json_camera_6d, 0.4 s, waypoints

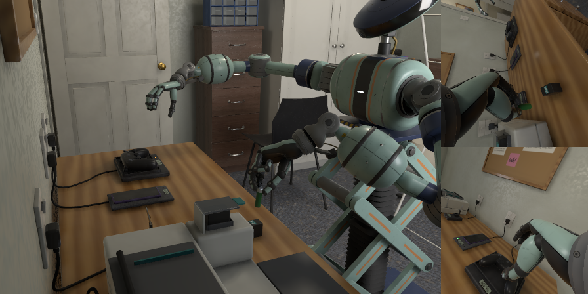R -217 -136 1511, -17 97 -18, -61 -24 -75, 69, tips 15 5 125, 21 89 125, 4 89 125, -12 89 122. L 99 100 991, -45 85 -27, 76 20 -62, 6, tips 16 -34 124, 24 -54 125, 6 -56 126, -10 -42 57. Camera 552, 0 -95 -31
{"right": {"position": [-0.217, -0.136, 1.511], "rotation": [0.771, 0.014, -0.636, -0.615, -0.243, -0.750], "gripper": 0.069, "thumb": [0.015, 0.005, 0.125], "index": [0.021, 0.089, 0.125], "middle": [0.004, 0.089, 0.125], "ring": [-0.012, 0.089, 0.122]}, "left": {"position": [0.099, 0.100, 0.991], "rotation": [0.475, 0.481, 0.737, 0.758, 0.201, -0.620], "gripper": 0.006, "thumb": [0.016, -0.034, 0.124], "index": [0.024, -0.054, 0.125], "middle": [0.006, -0.056, 0.126], "ring": [-0.010, -0.042, 0.057]}}

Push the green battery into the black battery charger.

{"right": {"position": [-0.217, -0.136, 1.511], "rotation": [0.771, 0.014, -0.636, -0.615, -0.242, -0.751], "gripper": 0.070, "thumb": [0.015, 0.005, 0.125], "index": [0.021, 0.089, 0.125], "middle": [0.004, 0.090, 0.125], "ring": [-0.012, 0.088, 0.122]}, "left": {"position": [0.008, 0.089, 0.973], "rotation": [0.545, 0.464, 0.699, 0.691, 0.224, -0.687], "gripper": 0.000, "thumb": [0.015, -0.045, 0.121], "index": [0.023, -0.050, 0.124], "middle": [0.006, -0.049, 0.122], "ring": [-0.010, -0.043, 0.056]}}
